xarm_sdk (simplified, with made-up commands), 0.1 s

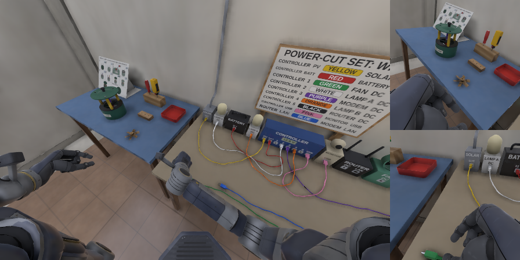R 457 103 87, 31 49 -82, 85 -53 0, 9, tips 15 30 124, 15 64 125, 6 43 74, -10 40 66, -21 39 59. L 360 381 261, 45 -56 -70, -78 -62 0, 9, tips 15 -30 124, 16 -64 126, 6 -43 74, -10 -40 66, -21 -39 60. Base. Head 0 46. Camera 112 0 671, 70 0 -72, 0 -100 0
right.set_servo_cartesian([456.9, 103.1, 87.1, 179.8, -35.0, 58.3])
right.set_gripper_position(81)
right.move_thumb(15.2, 29.7, 124.4)
right.move_index(15.4, 64.4, 125.1)
right.move_middle(6.2, 43.2, 73.9)
right.move_ring(-9.7, 40.4, 66.1)
right.move_little(-21.1, 39.0, 59.4)
left.set_servo_cartesian([359.6, 381.3, 260.6, 179.9, -45.7, -51.4])
left.set_gripper_position(76)
left.move_thumb(15.3, -30.0, 123.9)
left.move_index(15.6, -63.6, 125.7)
left.move_middle(6.3, -43.4, 74.1)
left.move_ring(-9.8, -40.1, 66.0)
left.move_little(-21.4, -38.8, 60.0)
base.move(0.0, 0.0, 0.0)
head.move(0.0, 45.8)

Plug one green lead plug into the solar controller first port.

right.set_servo_cartesian([460.6, 107.7, 80.8, 179.8, -35.0, 58.3])
right.move_thumb(15.1, 29.8, 124.4)
right.move_index(15.3, 64.2, 125.0)
right.move_middle(5.8, 43.7, 73.5)
right.move_ring(-9.7, 40.6, 66.5)
right.move_little(-20.7, 38.3, 58.8)
left.set_servo_cartesian([359.6, 381.4, 260.5, 179.9, -45.7, -51.4])
left.set_gripper_position(77)
left.move_thumb(15.2, -29.8, 123.9)
left.move_index(15.4, -63.4, 125.6)
left.move_middle(6.2, -43.5, 73.3)
left.move_ring(-9.9, -40.1, 66.1)
left.move_little(-21.1, -38.8, 60.0)
base.move(-0.1, 0.1, 0.0)
